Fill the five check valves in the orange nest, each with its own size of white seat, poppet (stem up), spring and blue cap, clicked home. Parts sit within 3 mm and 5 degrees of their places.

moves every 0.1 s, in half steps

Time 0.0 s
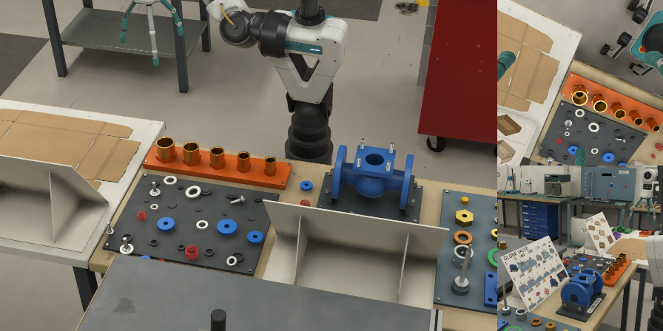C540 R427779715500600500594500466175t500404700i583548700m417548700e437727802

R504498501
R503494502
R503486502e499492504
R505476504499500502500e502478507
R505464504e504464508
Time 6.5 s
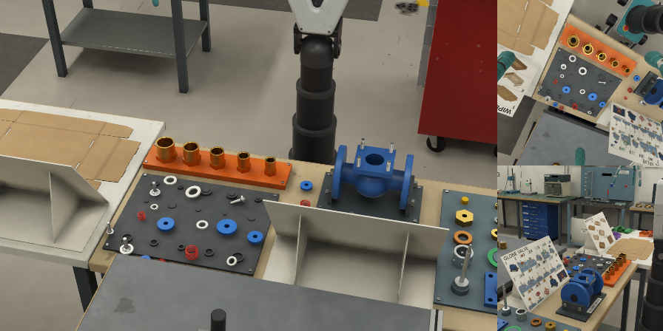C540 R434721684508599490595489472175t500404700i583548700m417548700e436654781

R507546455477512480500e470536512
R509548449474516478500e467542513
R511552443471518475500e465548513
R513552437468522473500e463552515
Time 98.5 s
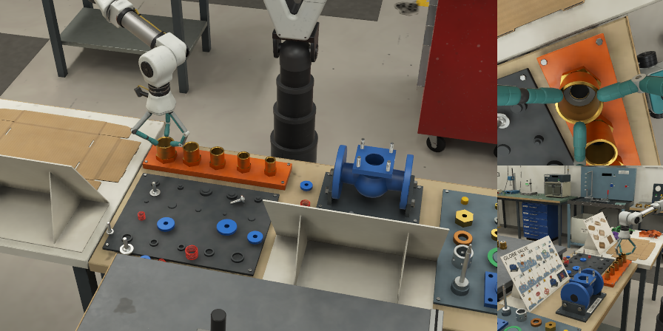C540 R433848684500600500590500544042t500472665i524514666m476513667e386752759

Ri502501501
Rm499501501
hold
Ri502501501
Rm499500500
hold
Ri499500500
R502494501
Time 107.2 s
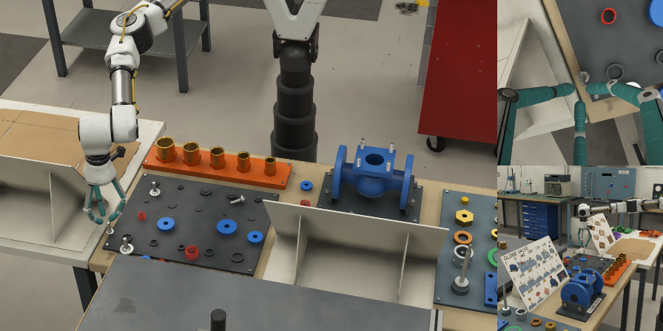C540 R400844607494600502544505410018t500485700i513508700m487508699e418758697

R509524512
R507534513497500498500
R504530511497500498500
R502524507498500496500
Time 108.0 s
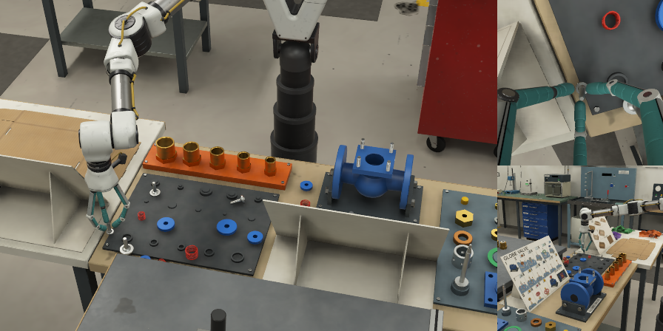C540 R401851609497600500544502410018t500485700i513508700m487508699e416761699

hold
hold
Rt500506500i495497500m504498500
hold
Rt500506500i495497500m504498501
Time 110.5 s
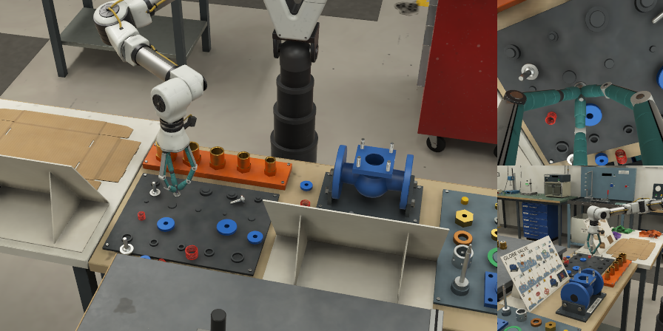C540 R447839633497600499544501410002t500494699i507504699m492505700e404760713

R616480559502500497500
R619480559
R618482560e515504481
R618484560
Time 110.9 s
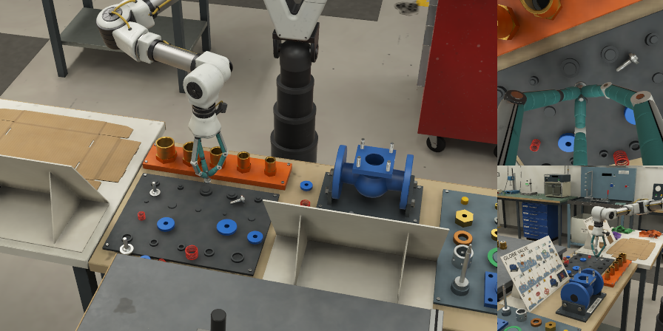C540 R468836644498600500544501410002t500494699i507504699m492505700e406761711

R616482559
R618482560
R616482559500500497500
R613482559i484494493m515491493
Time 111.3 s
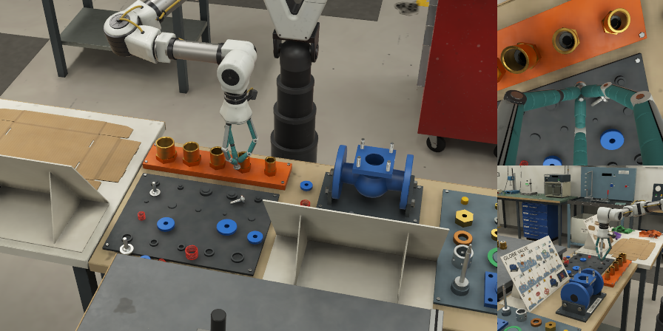C540 R491833656499600500544500410002t500494699i507504699m492505700e413764703

R609484556
R599488551501500498500
R586494543e540510465
R566500533
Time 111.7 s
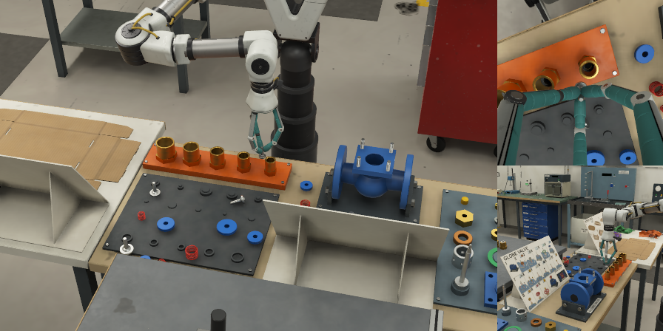C540 R506832664499600500544500410002t500494699i506504699m492505699e421766696

R544506521501500498500
R526508512
R512506507
R505502504m515493493
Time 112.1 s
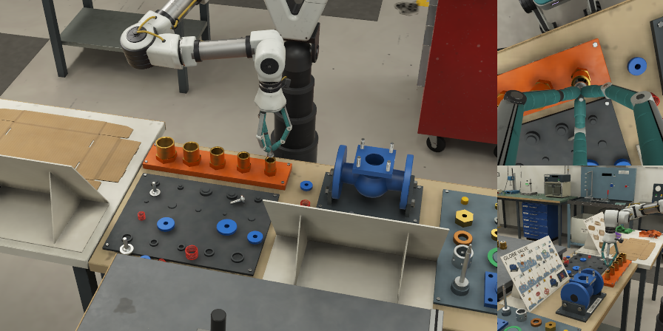C540 R509833665500600500544500410002t500494699i506504699m492505699e423768695

hold
hold
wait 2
R502500501
R500500500
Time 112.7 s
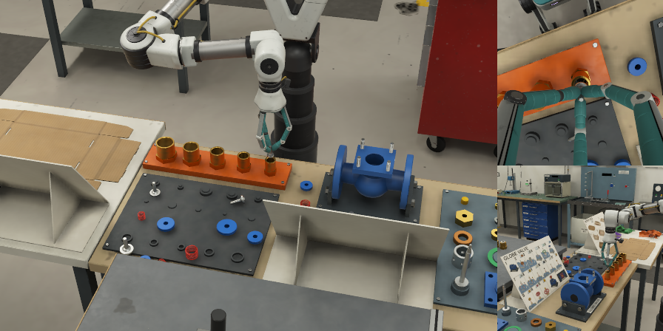C540 R509834665500600500544500410002t500494699i506504699m492505699e423768696

hold
hold
hold
R500504497509500492500
R497510498517500485500
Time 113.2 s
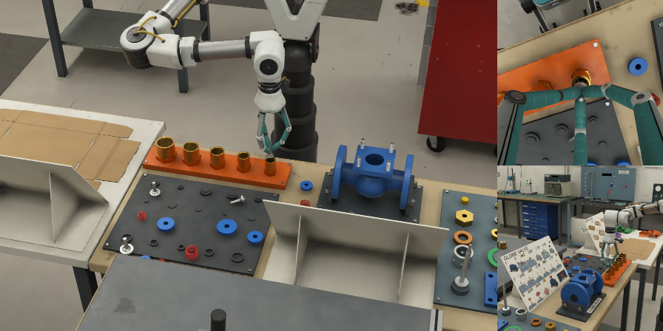C540 R509834665501600502544501410002t500494699i506504699m492505699e423768696

R495518496515500487500
R498522499509500492500
R503526502
R503528502
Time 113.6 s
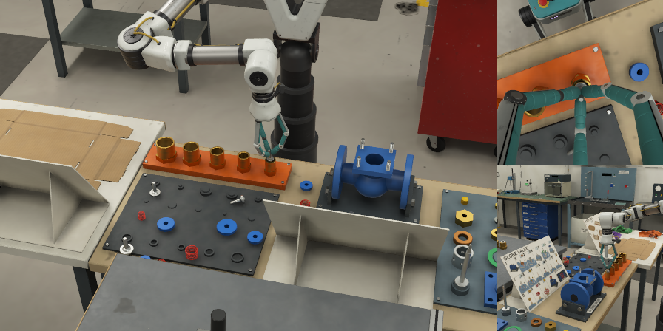C540 R509838665508599509544505411002t500494699i506504699m492505699e421770699

R502526501t500508497i484495493
R502520501
hold
hold
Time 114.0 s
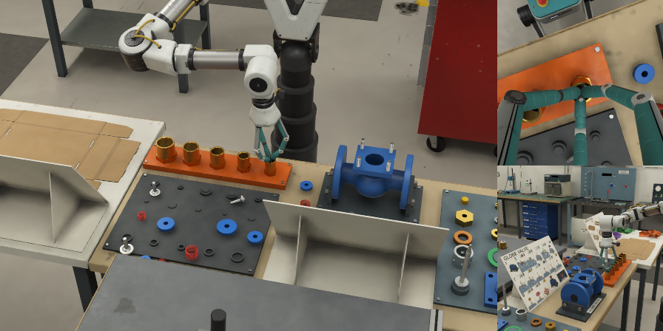C540 R508842665508599509545505411002t500494699i506504699m492505699e421772699

hold
Rt500506498i488496495m512494495
Rt500502500i496499499m504498499
Rt500499500i501500500m499500500
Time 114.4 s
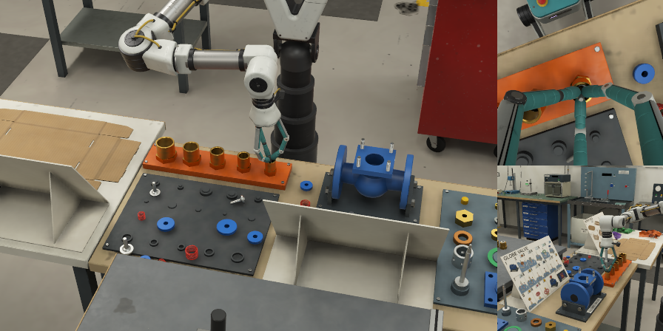C540 R509842665508599509545505411005t500493699i508505699m491506699e421772699

Rt500499500i501501500m499501500
R502500501t500498500i501501500m498501500
Rt500498500i501501500m498501500
Rt500494499i504503499m494503500
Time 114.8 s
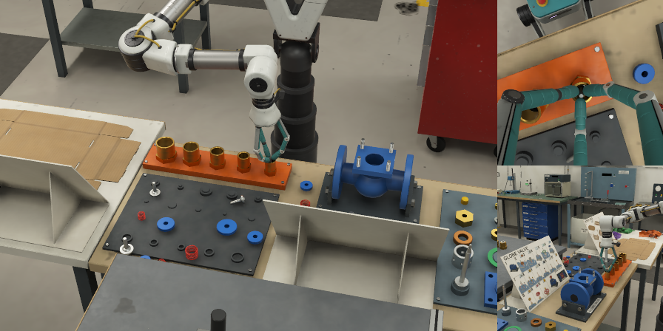C540 R509842665508599509545505411008t500491699i509506700m491506699e421772699

Rt500493500i505503500m492504501
Ri504502500m491504501
Rm491504502
R502498501t500499500m491504502
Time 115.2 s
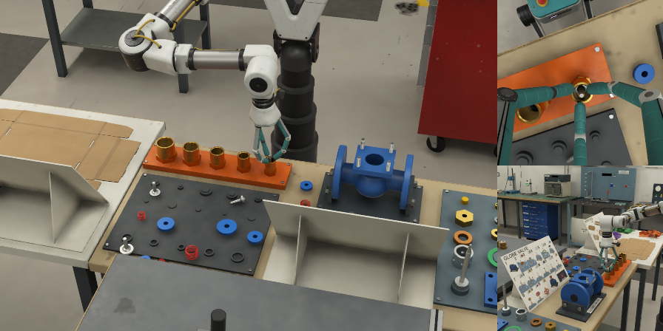C540 R508842665508599509544505411022t500484699i514509699m483510699e421772699

R502492501m495503502
R502482501m503498500
R491474498m506497499
R476472495
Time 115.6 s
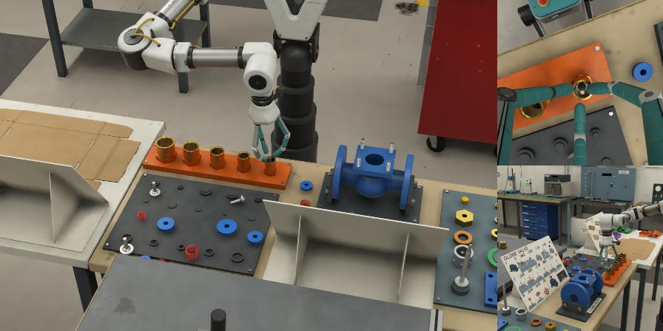C540 R507839665508599509544504411021t500484699i514509699m484509699e421771699

R446478489499500502500m502499500
R418488485
R395498480498500503500
R381504477496500502500
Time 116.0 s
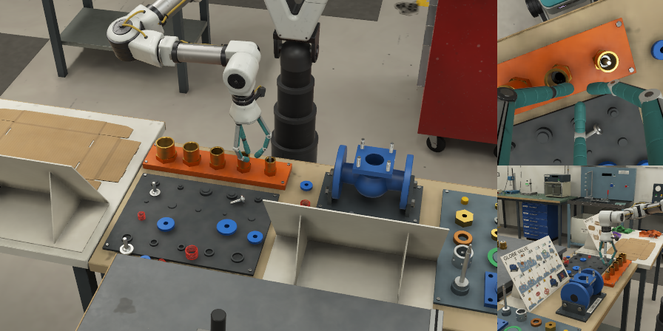C540 R492838661507599508544504410020t500484699i514509699m485508700e413768705

R375508475495500504500e438472568
R373508475496500505500
R373508475496500505500
R374508474496500505500
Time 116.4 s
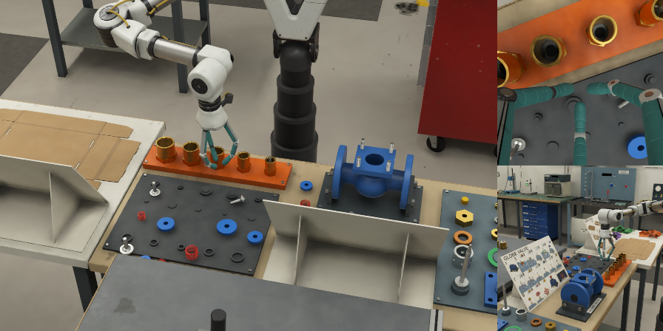C540 R470839656505600505544503410020t500484699i514509699m485508700e403763717

R373508475496500505500
R373508475495500506500
R374508474
R375508475494500505500
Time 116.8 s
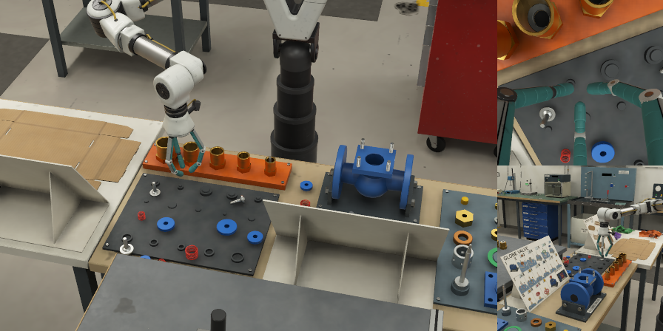C540 R446841651503600503544502410020t500484699i514509699m485508700e397761726

R384506477
R399506480495500504500e484486531
R423504486496500505500e491486515
R446502489
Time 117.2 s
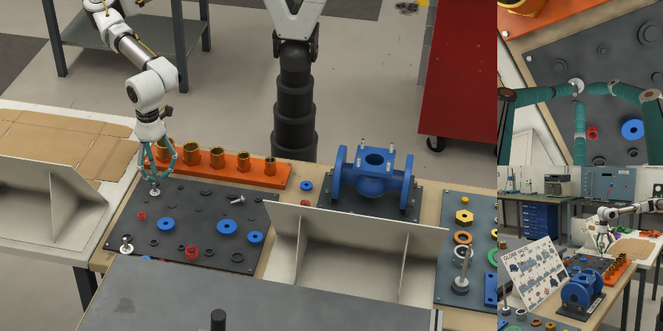C540 R429843647501600501544500410020t500484699i514509699m485508700e394758731

R472498494
hold
R502498501499500502500
R503498502
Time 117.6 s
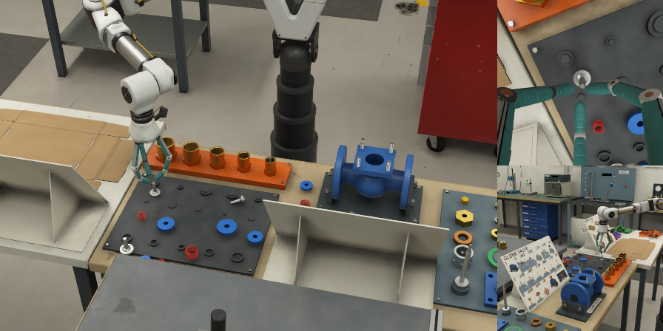C540 R426843646500600500544500410020t500484699i514509699m485508700e394758732

R503498502
R503500502
R505512504
R506526505
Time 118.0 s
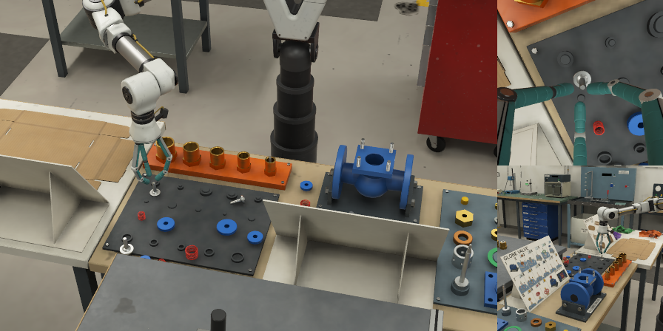C540 R426844647500600500544500410020t500484699i514509699m485508700e394758732

R506534505
R506530502
R505524504
R503516502
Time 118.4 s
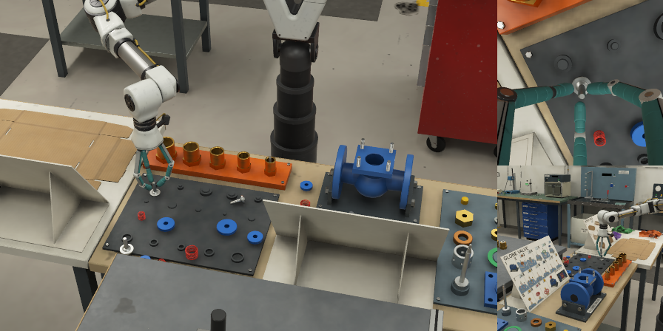C540 R427850647500600500544500410020t500484699i514509699m485508700e395761732

hold
hold
hold
Rt500502500i498498500m503499500
Rt500504500i496497500m505497500
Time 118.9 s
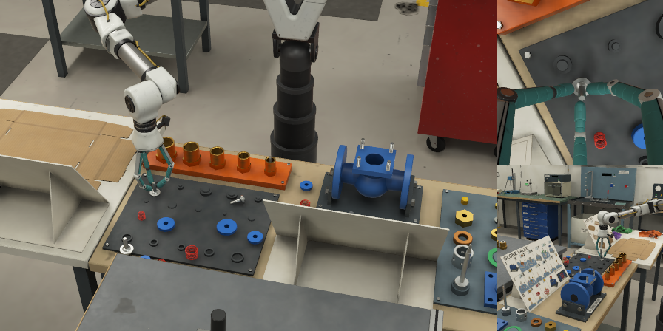C540 R427851647500600500544500410017t500485699i513507699m487508700e395761732

Rt500504500
Rt500504500i496498500m504498500
Ri497498499m504498499
Rt500506498i492495497m509495497
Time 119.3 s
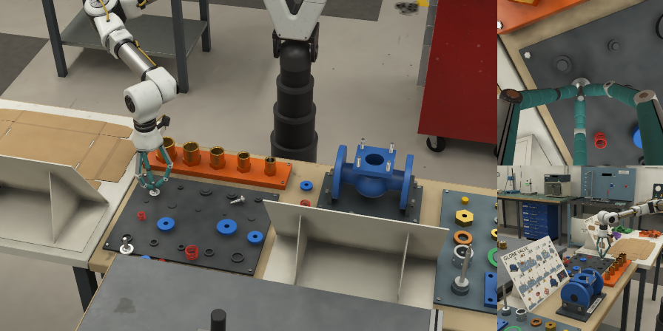C540 R427851647500600500544500410008t500490699i510505699m491505700e395761732

Rt500509496i487493494m513492494
R502490501m513493494
R503482502i487494495
R512470507
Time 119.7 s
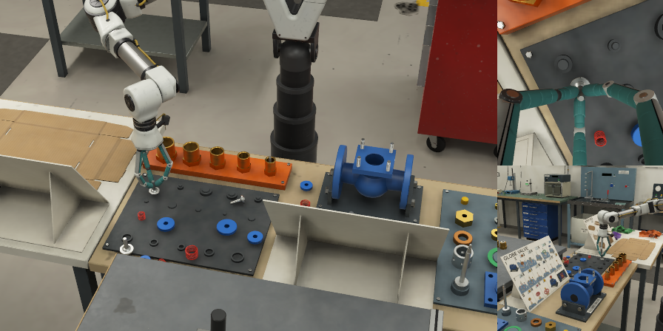C540 R427849647500600500544500410005t500492698i509504699m492504699e394761732

R525464514
R546458528
R568456542
R589456555501500498500
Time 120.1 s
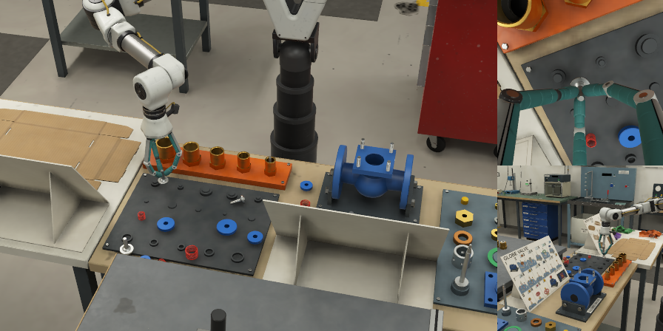C540 R437842654500600500544500410005t500492698i509504699m492504699e393759734

R601458562
R608458566502500497500
R610460567t500506498m513495495e498492496
R606462566502500497500
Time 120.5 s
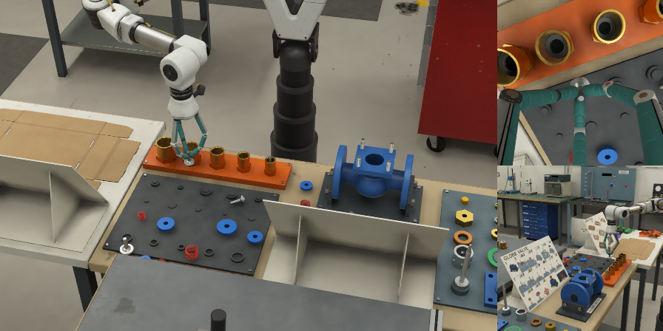C540 R456835665501600500544500410005t500492698i509504699m492504699e393758733

R598466563
R585472553501500496500
R572480545
R553492533
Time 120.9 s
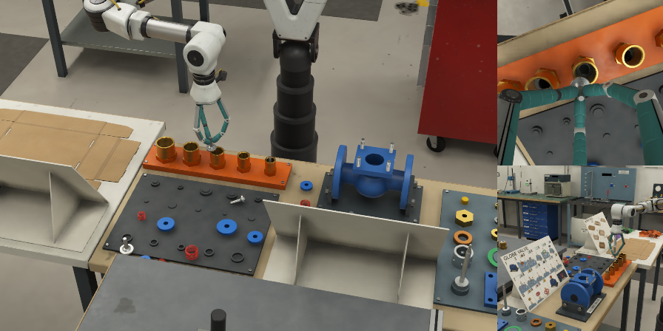C540 R468831673503600500544499410005t500492698i509504699m492504699e394759730

R536502522
R520506513
R509502505501500498500
hold
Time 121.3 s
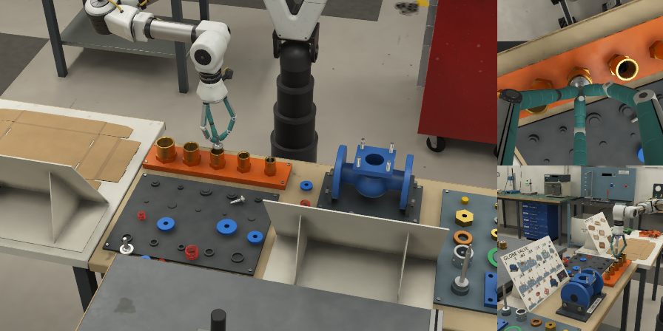C540 R471832675504600501544499410005t500492698i509504699m492504699e395760729

hold
hold
R500504500493500502500
R499512502488500503500
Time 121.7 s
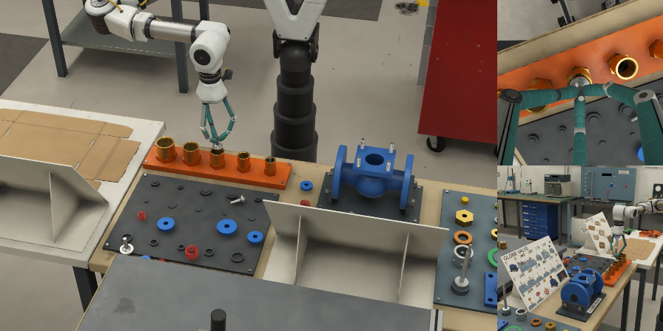C540 R471833675503600499544498410005t500492698i509504699m492504699e395760729

R499520502
R500524503
R502528501497500500500i486494494m514496494
R502532501
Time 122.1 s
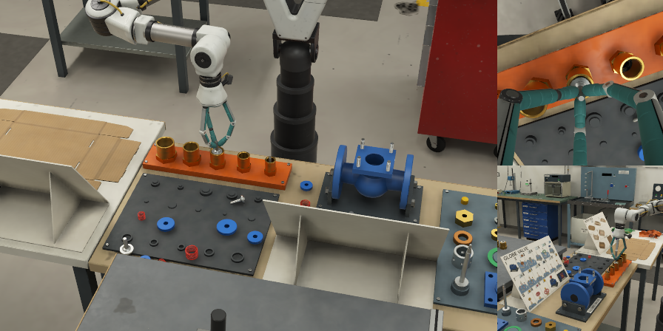C540 R471838675503600495544495411005t500492698i509504699m493504699e395762732

R503528502
R502520501
R503512502
R502504501
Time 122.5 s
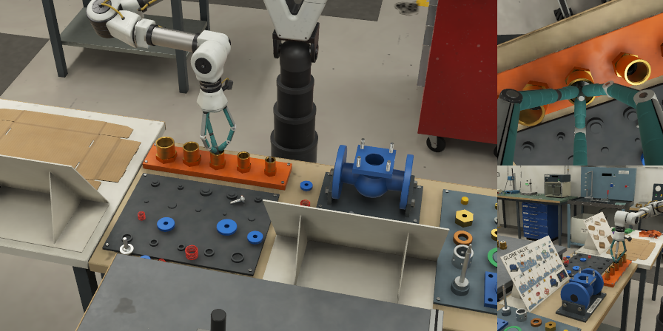C540 R471841675503600495544494411005t500492698i509504699m493504699e395765732

hold
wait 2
Rt500503499i493497497m507497497
Rt500499500i500500501m500500501
Ri501500500m499500500
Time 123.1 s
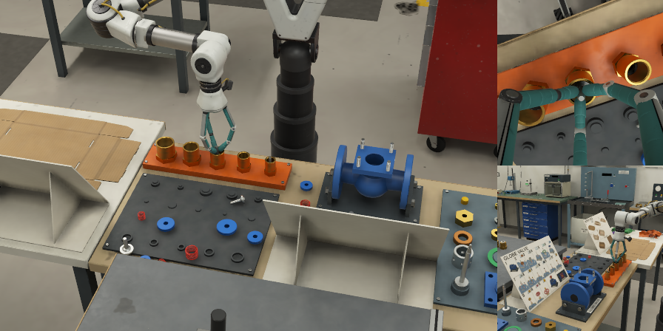C540 R470841675503600495544494411007t500491698i510505699m492505699e395765732

Rt500499500i501501500m499501500
Rt500498500i501501499m499501499
Rt500497500i502501500m498502500
Ri502501500
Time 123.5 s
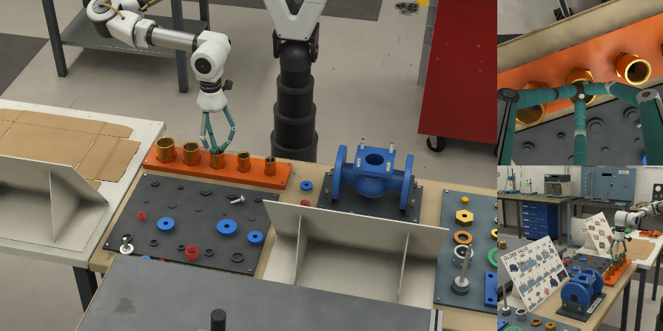C540 R470841675503600495544494411012t500488698i512506699m489506699e395765732

Rt500497500i502502500m497502500
Rt500497501i502502500m497502500
Rt500497501
R503494502
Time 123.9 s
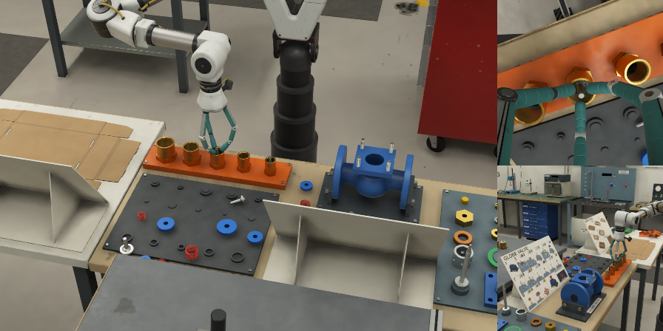C540 R470841675503600495544494411018t500486698i514508699m487508699e395765732

R503488502t500497501
R500480497t500496501
R493472487t500498501
R480474470m499500500
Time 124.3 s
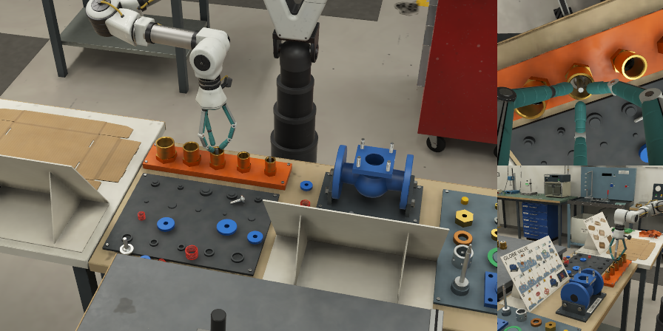C540 R470838673503600495544494411020t500483700i514508699m486508699e395763732

R465482448502500501500t500501500
R450492427
R440498411e505484481
R435502404500500503500e507484475
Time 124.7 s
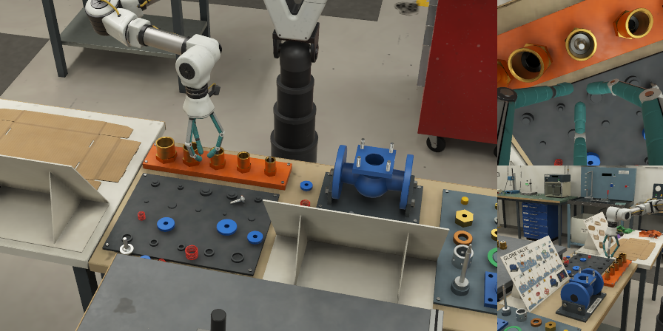C540 R460837660502600496544495411020t500483700i514508699m486508699e395761730

R433504400500500503500
R433506400500500503500
R433506400500500503500
R431506402500500503500
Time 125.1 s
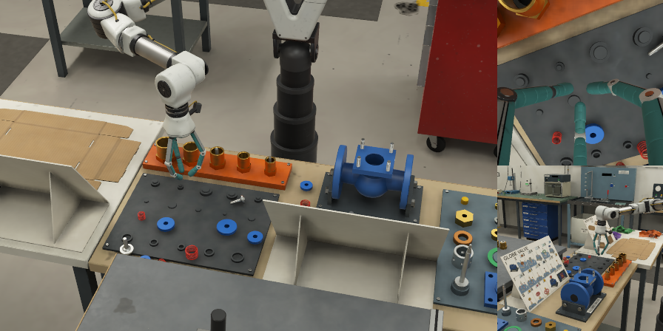C540 R448839642501600497545497410020t500483700i514508699m486508699e398760723

R433504400500500503500
R433504400
R433504400499500504500
R433506403499500504500i500500501e542494436
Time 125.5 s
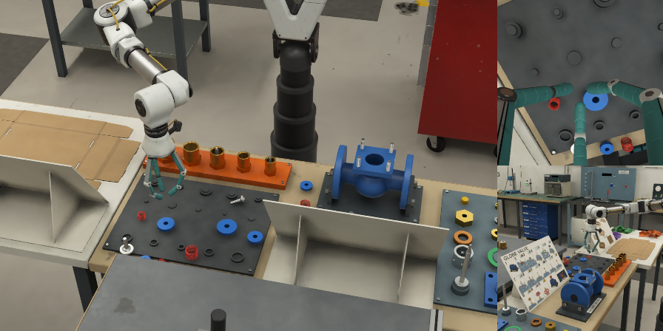C540 R436840624500600498545498410020t500483700i514508699m486508699e404760713

R431504402499500504500
R431504402
R433504400500500503500
R438504410
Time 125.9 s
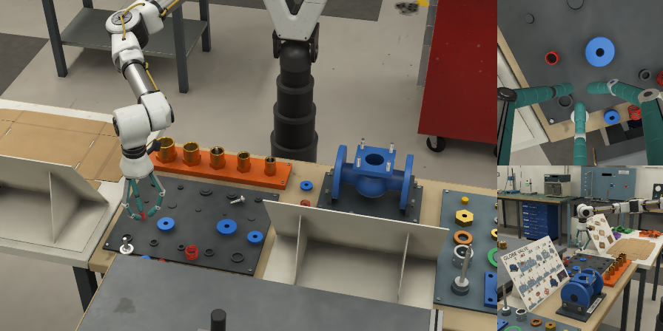C540 R423841606499600499545500411020t500483700i514508700m486508699e414759700

R450504427499500504500
R467500452
hold
hold
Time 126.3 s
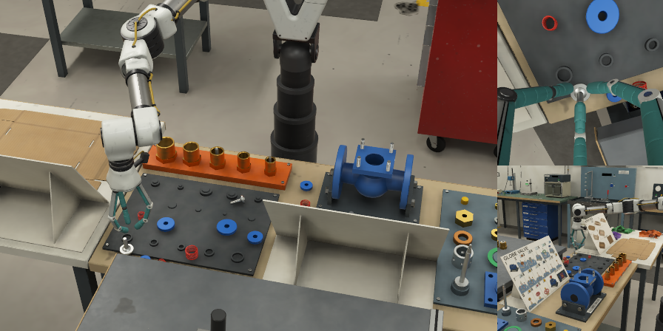C540 R418842597498600499545500411020t500483700i514508700m486508699e426758690

hold
hold
R503498502
B503499500
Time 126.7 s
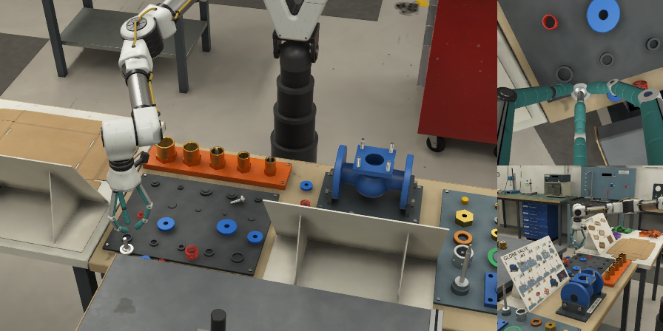C540 R417842597498600499545500411020t500483700i514508700m486508699e426758690

B512495500
B521491500
B521491500
hold
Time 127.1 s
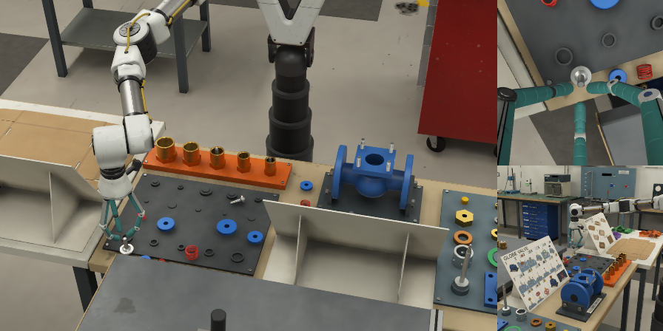C540 R412843590498600499545500411020t500483700i514508700m486508699e421758684

hold
hold
hold
hold
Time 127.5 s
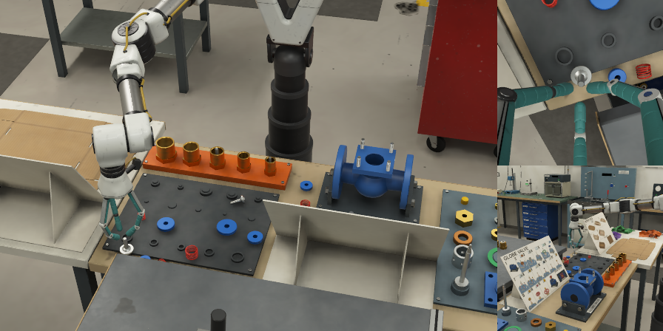C540 R413842591498600499545500411020t500483700i514508700m486508699e421758684

hold
hold
R503512510
R504528511
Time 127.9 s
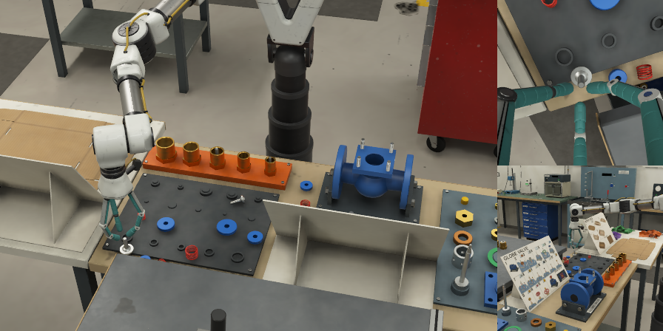C540 R413843591498600499545500411020t500483700i514508700m486508699e421758684

R506536512
R504532508
R504524505
R502518504500500503500
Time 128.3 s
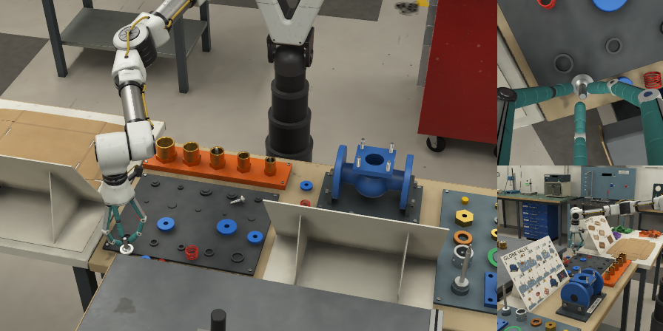C540 R413850593497600499545500411020t500483700i514508700m486508699e421762685

hold
hold
hold
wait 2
R505496504
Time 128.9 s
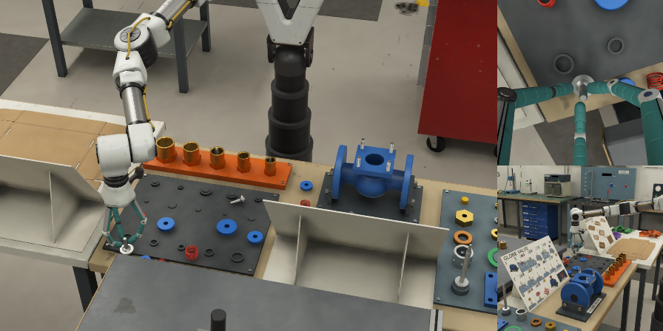C540 R413850592497600499545501411020t500483700i514508700m486508699e422762685

hold
R505494504
hold
hold
hold
